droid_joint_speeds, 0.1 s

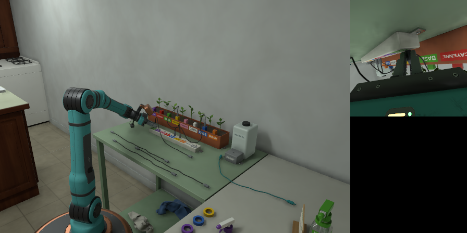R joints -37 1 119 -72 59 109, 667 233 46, 74 -46 -49, 53 85 0, 12. Base. Camera -296 -1232 816, 57 73 -37, 79 -61 1

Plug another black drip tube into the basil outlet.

[-0.09, -0.06, -0.01, 0.07, 0.10, -0.05, 0.78, 0.000, 0.000, 0.00]
